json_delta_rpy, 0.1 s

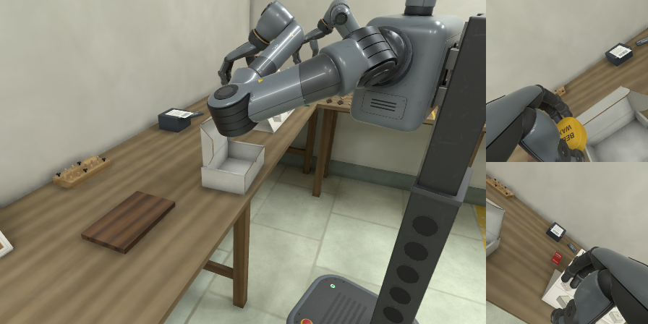R 485 -288 1136, 0 0 -100, 98 21 0, 43, tips 17 17 124, 26 76 125, 6 77 125, -15 78 121. L 479 141 1134, 2 -1 -100, -94 -34 -2, 50, tips 18 -13 124, 26 -78 125, 6 -80 125, -15 -72 121. Base. Camera -146 922 1395, 54 -70 -47, -79 -62 2

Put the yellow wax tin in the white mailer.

{"left": {"position": {"x": -3.6, "y": -0.6, "z": -10.1}, "rotation": {"roll": 0.0, "pitch": 0.0, "yaw": -0.3}, "grip": 0.37}}
